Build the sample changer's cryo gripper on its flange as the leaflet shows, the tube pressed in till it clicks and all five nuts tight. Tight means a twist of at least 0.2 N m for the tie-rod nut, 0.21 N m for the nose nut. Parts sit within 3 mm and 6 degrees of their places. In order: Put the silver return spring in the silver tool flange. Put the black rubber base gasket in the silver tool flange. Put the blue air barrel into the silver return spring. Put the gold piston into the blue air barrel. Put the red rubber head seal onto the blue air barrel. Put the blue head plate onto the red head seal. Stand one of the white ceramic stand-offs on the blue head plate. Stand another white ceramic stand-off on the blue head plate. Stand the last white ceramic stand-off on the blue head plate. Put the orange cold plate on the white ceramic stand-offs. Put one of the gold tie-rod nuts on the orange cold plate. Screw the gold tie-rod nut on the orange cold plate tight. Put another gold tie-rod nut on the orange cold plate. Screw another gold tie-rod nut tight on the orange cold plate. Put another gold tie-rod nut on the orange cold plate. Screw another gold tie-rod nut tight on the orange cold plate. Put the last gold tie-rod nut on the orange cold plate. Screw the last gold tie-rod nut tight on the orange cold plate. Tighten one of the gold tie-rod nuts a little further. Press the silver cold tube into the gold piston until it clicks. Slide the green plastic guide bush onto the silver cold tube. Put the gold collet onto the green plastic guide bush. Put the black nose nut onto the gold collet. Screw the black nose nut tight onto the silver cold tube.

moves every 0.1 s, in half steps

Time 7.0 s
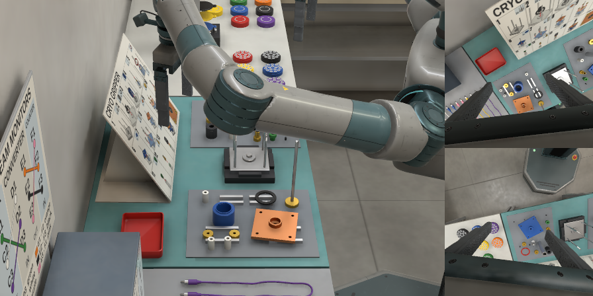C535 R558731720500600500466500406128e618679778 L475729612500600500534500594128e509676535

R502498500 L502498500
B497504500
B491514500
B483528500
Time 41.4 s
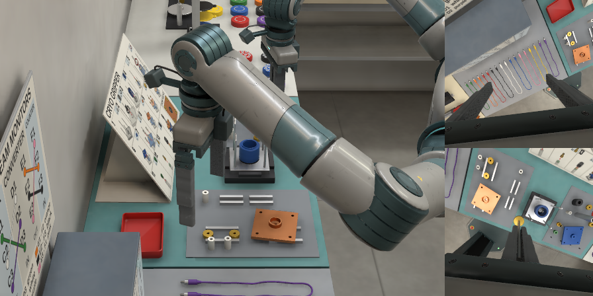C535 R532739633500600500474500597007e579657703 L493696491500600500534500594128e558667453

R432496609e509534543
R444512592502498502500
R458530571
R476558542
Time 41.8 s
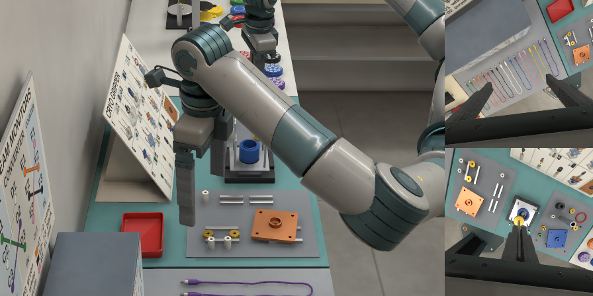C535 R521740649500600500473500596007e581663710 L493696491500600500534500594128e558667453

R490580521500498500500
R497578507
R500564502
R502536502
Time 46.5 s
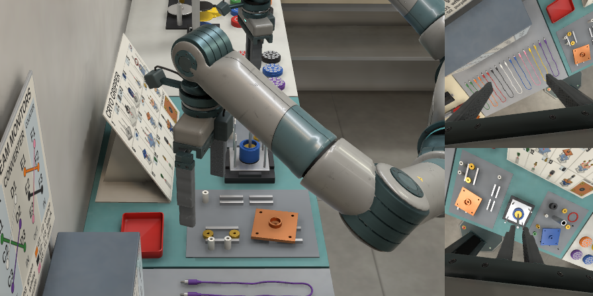C535 R519731653499600500472500596017e583660710 L493696491500600500534500594128e558667453

R481526572
R474554589500504500500
R469572603
R468578609
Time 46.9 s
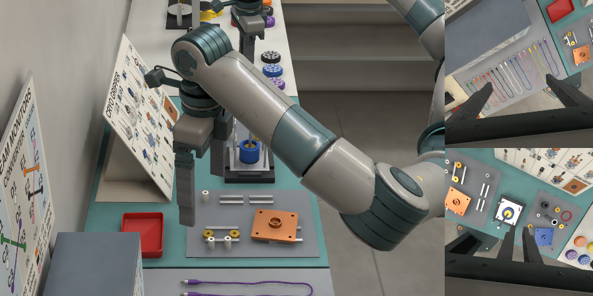C535 R515737666500600500474500597017e584666716 L493696491500600500534500594128e558667453

R467580612500504500500
R467580612e501556533
R467580612502504502500
R467580612
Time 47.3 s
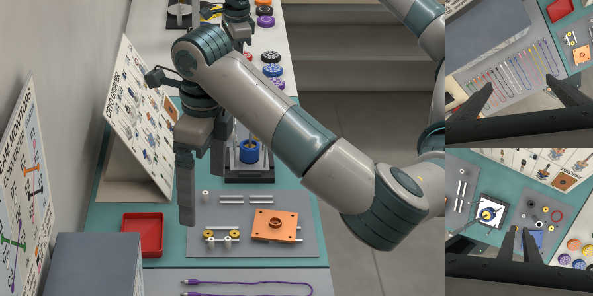C535 R509751683500600499476501597017e585676722 L493696491500600500534500594128e559668453

R467580614502504502500
R467580614
R467580614500504502500
R467582612
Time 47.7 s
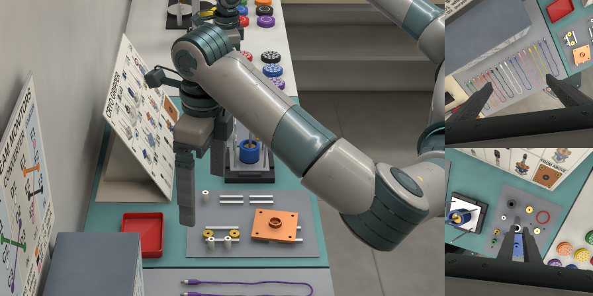C535 R503764702500600500477500597017e584686726 L493696491500600500534500594128e559668453

R469582611500504502500
R470582607
R475588585
R484592559
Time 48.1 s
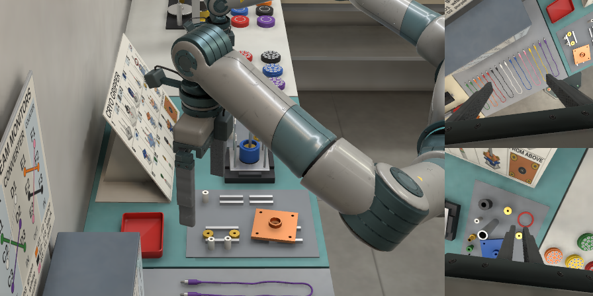C535 R497778719500600499479501598017e581696727 L493696491500600500534500594128e559668453

R492584530
R497564513502500502540e486534493
R500538502502500502540
R500516500500500502540
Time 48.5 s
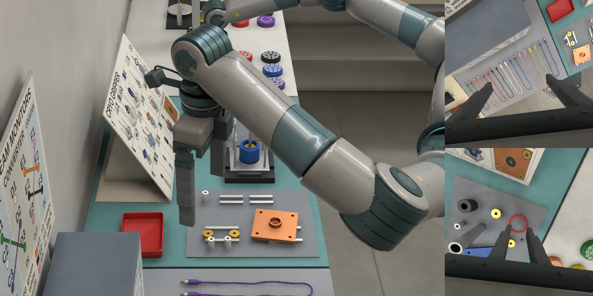C535 R496790723500600500479500598050e580703726 L493696491500600500534500594128e559668453

R502506500500500500518
hold
hold
hold
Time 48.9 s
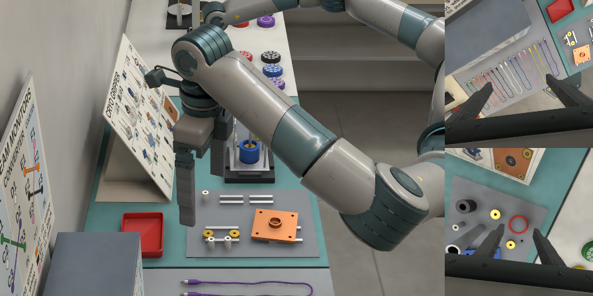C535 R496791723500600500479500598068e579703726 L493696491500600500534500594128e559668453

hold
R504510499
R504522499
R504534499
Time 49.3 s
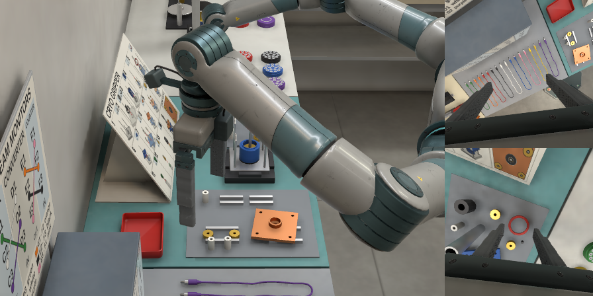C535 R496793722500600500479500598068e579704726 L493696491500600500534500594128e559668453

R502538500
R502536500
R502530500
hold
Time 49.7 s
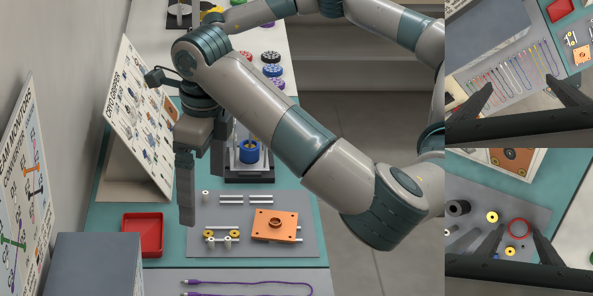C535 R496799722500600500479500598068e578708726 L493696491500600500534500594128e559668453

R502508502
hold
R502500502500500502462
hold
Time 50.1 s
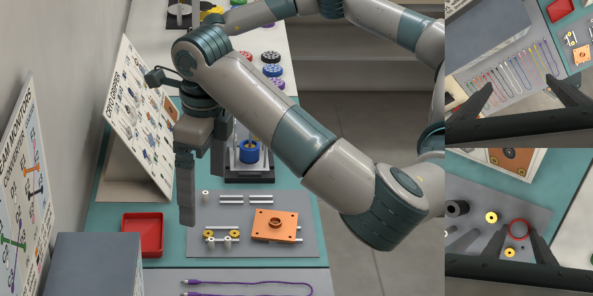C535 R496800722500600500479500598053e578708726 L493696491500600500534500594128e559668453

hold
hold
hold
hold
R504482499
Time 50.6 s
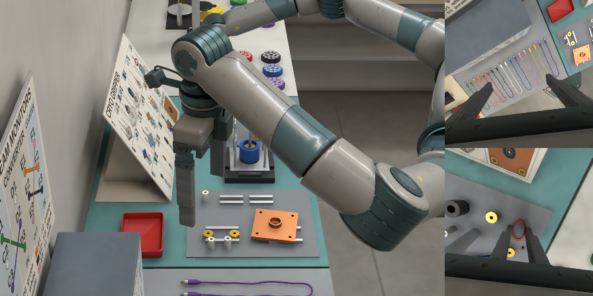C535 R496800722500600500479500598032e578708726 L493696491500600500534500594128e559668453

R504460499
R502424500
R502396500
R506376489498502500500
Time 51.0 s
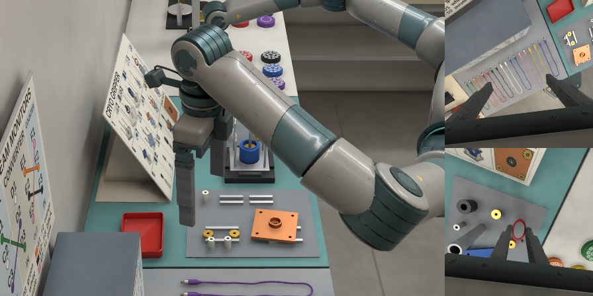C535 R496788722499600500479500598032e580703727 L493696491500600500534500594128e559668453

R511370473498502502500e516426499
R520374449499504504500
R527384429499506506500
R535402408498508509500
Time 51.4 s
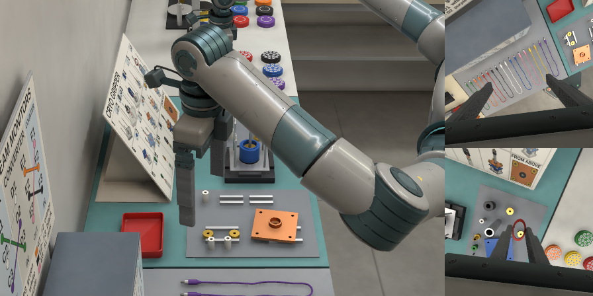C535 R498770715497600500481500598032e584690728 L493696491500600500534500594128e559668453

R539414395498508509500
R539422389498508511500
R540424385498508511500
R540426385496510511500
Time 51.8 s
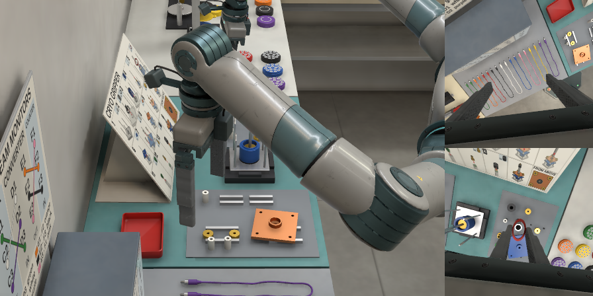C535 R505755696490599500486499599032e590681729 L493696491500600500534500594128e558668453

R542426384496510511500
R542426384496510511500e509442477
R540426385498508511500e506438470
R540426385498508511500e503436465
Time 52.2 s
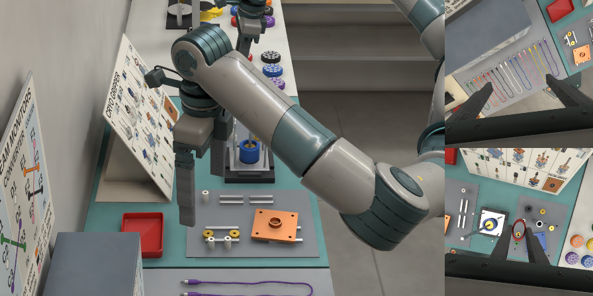C535 R512743677483599500492499600032e593671726 L493696491500600500534500594128e558668453

R540426385498508509500e500438461
R541428387498508509500e497438458
R539432395498508509500
R534448413498506509500
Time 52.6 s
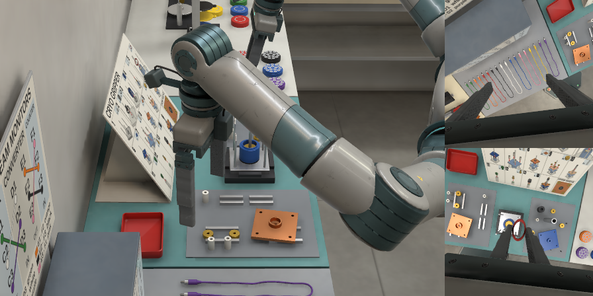C535 R517733661478598500496499600032e593660719 L493696491500600500534500594128e558667453

R526468433497506507500
R517506457
R510544479
R505580493
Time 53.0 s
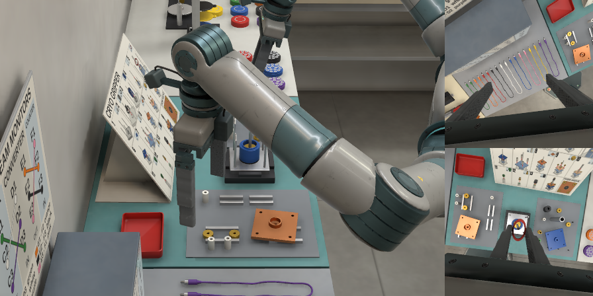C535 R520733651475597500499500600032e592657716 L493696491500600500534500594128e558667453

R504602499e471540506
R504612501
R504614499
R504616499
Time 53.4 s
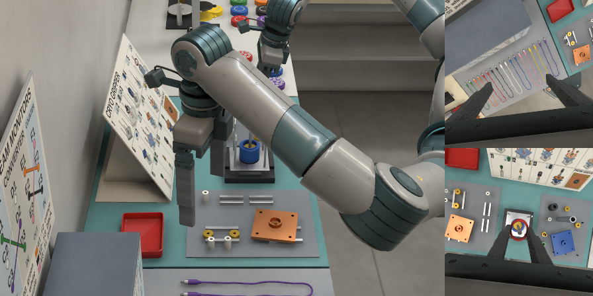C535 R520751651476597500499500600040e588664717 L493696491500600500534500594128e558667453

R504618499
R502616502e461556500
R504610501
R504590501
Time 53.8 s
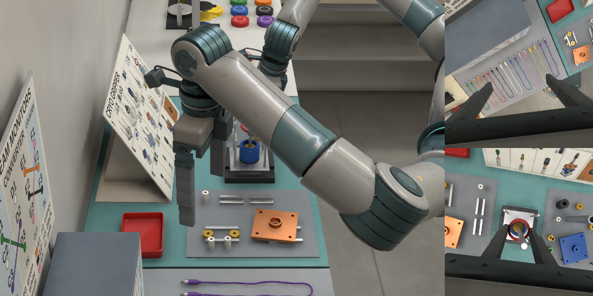C535 R520770651476597500499500600050e581673717 L493696491500600500534500594128e558667453

R504568501
R502540502
hold
hold
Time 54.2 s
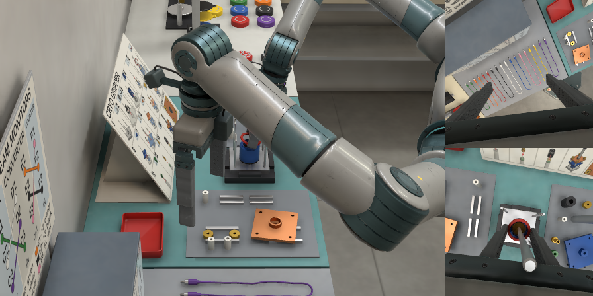C535 R520777651476597500499500600053e579678718 L493696491500600500534500594128e558667453

hold
hold
R502504502
R502508502500500502500
R502514502
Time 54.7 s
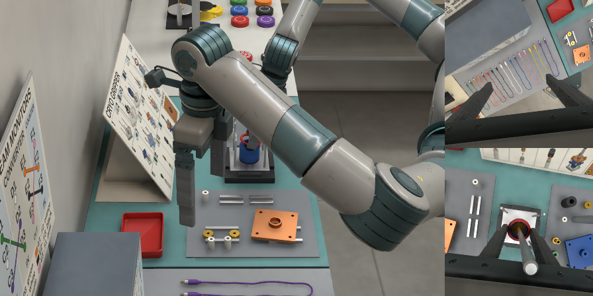C535 R520778651475597500499500600054e578679718 L493696491500600500534500594128e558667453

R502514502
R502514502
R502512502
R502510502
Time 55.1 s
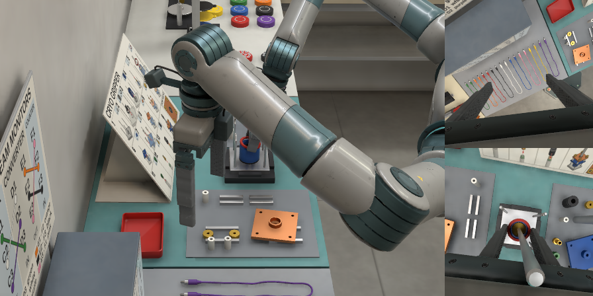C535 R520780651475597500499500600054e578680718 L493696491500600500534500594128e558667453

hold
hold
hold
R502502502500500500511
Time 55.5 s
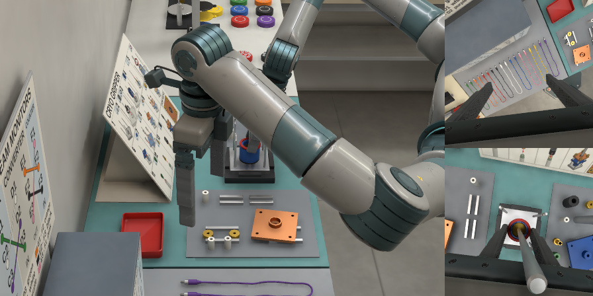C535 R520781651475597500499500600055e578681718 L493696491500600500534500594128e558667453

hold
R502500502
hold
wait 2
R502480502
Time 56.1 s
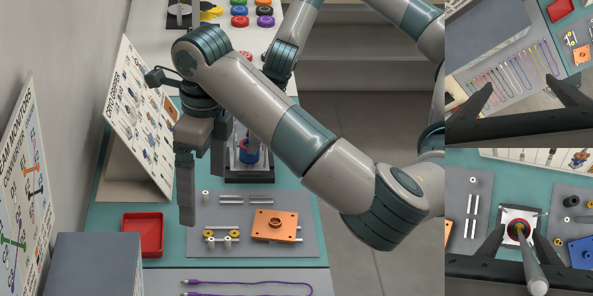C535 R520782651475597500499500600065e577681718 L493696491500600500534500594128e558667453

R502460502
R502426500e520456496
R502400500e530440496
R502376500e536432494
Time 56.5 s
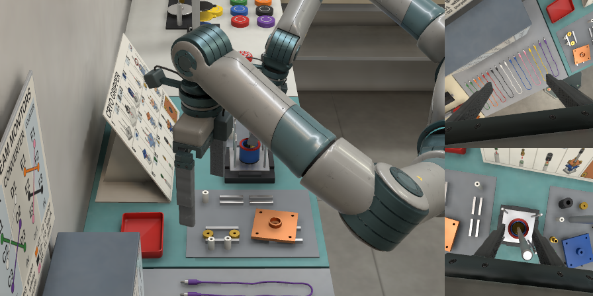C535 R520772651475597500499500600065e580675718 L493696491500600500534500594128e558667453

R502366502e540434495
R504360501e540436493
R502360502500500498540e539438492
R504360501500500498540
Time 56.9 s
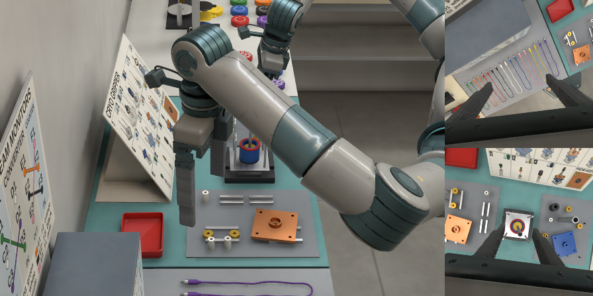C535 R520750652475597500499500600067e588664717 L493696491500600500534500594128e558667453

R505364505500504498540
R511384520499514496519
R516410535499524494500
R522446553498534490500
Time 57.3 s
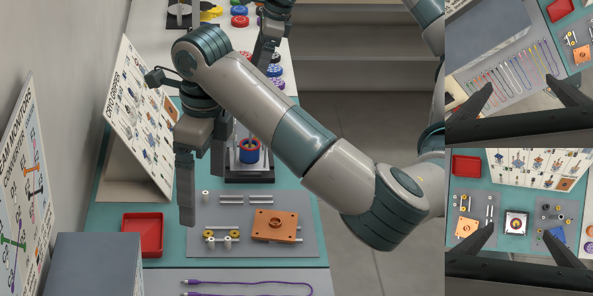C535 R521730654477597501505500600117e594656716 L493696491500600500534500594128e558667453

R524476562496542489500
R527504568495546487500e522498516
R525518568495548487500
R527526568497548486500
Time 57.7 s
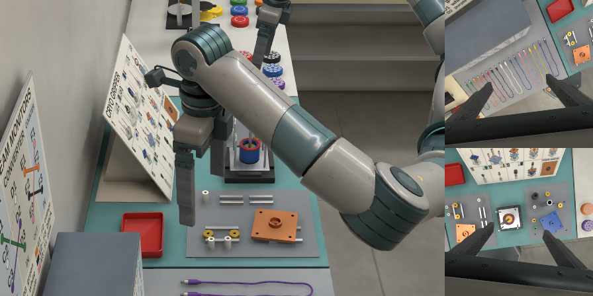C535 R525729664484599503529502596117e598655719 L493696491500600500534500594128e558667453

R527528568497548486500
R527528566496546489500
R527528568494546489500
R527528566494546489500
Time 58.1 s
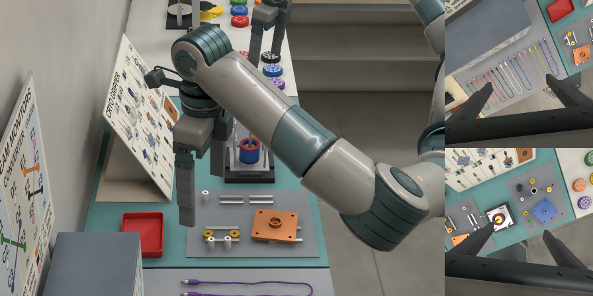C535 R528733675492600504553501585117e602658723 L493696491500600500534500594128e558667453

R527530566492548490500
R526530564492548492500
R526530564490548492500e529524531
R526534564490548492500e529524529
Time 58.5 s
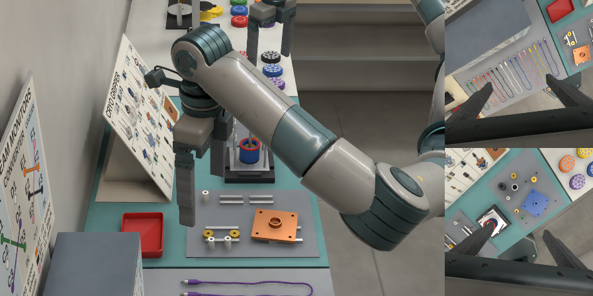C535 R532738684497600501572501569117e606661729 L493696491500600500534500594128e558667453

R526540564490546492500
R524558562490546492500
R522580557490542492500
R518606545492532493500e505574540
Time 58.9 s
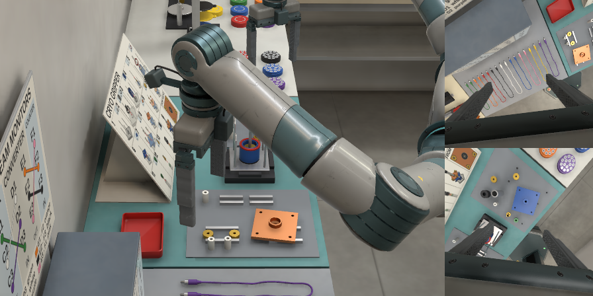C535 R535747696502600494589501545117e611667734 L493696491500600500534500594128e558668453

R512622528495520497500e494582536
R507634515e484580528
R505636505500504500500e475570518
R504632501e475576516
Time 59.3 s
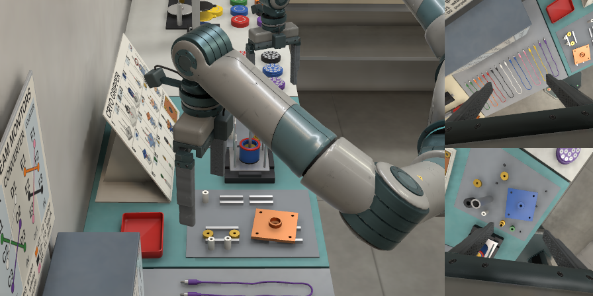C535 R537768699503600492593500537117e609680740 L493696491500600500534500594128e558668453

R504622501e477582515
R502600502
R502572502
R502540500
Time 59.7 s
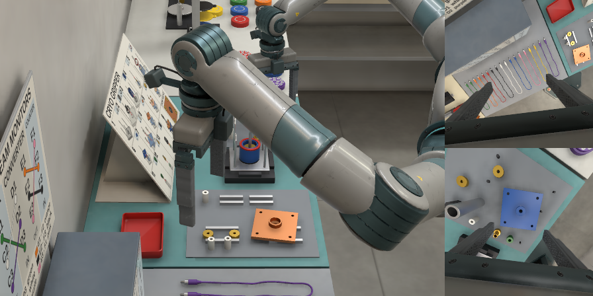C535 R537786699504600492593500537117e606691742 L493696491500600500534500594128e558668453

R502518500
hold
hold
hold
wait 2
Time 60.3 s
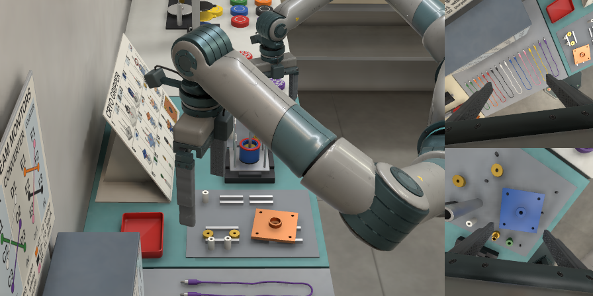C535 R537789699503600492593500537117e606692742 L493696491500600500534500594128e558668453

R502510500
R502522500
R502534500
R502538500
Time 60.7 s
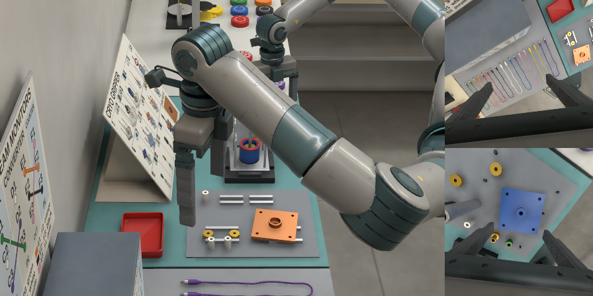C535 R537792699503600492593500537117e605694742 L493696491500600500534500594128e558668453

R502534500
R502528500
R502518502
hold
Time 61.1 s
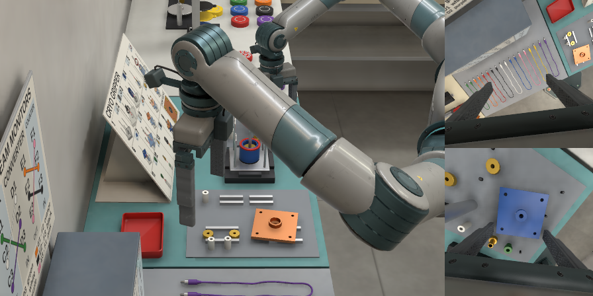C535 R537797699503600492593500537117e604696742 L493696491500600500534500594128e558668453

hold
R502500500
R502500500500500500475
hold
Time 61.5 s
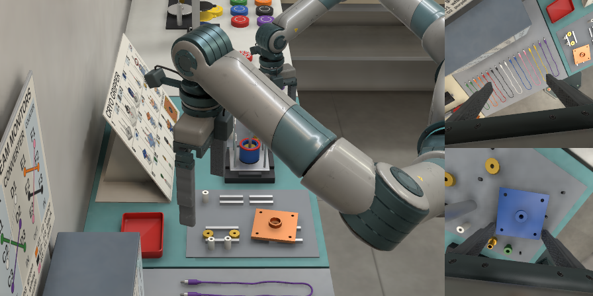C535 R537797699503600492593500537103e604697742 L493696491500600500534500594128e558668453

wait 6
R500498500
hold
hold
R502480500
R502460500
